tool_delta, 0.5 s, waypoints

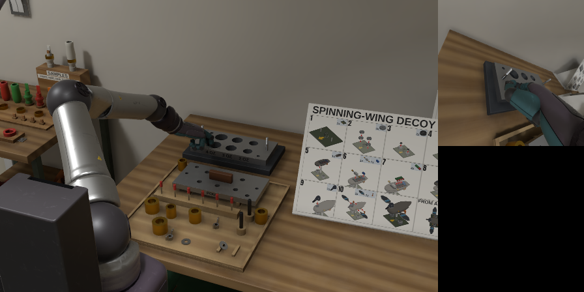R -92 913 1557, 6 100 4, 86 -8 51, 4, tips 51 87 77, 19 107 121, 10 105 124, -10 40 58, -14 33 65. Base. Camera 943, -1 49 87, 100 1 0

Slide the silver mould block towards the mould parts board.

R513476502501500496496t500500500i503472504m499479500r499497501l501502497 B500500500
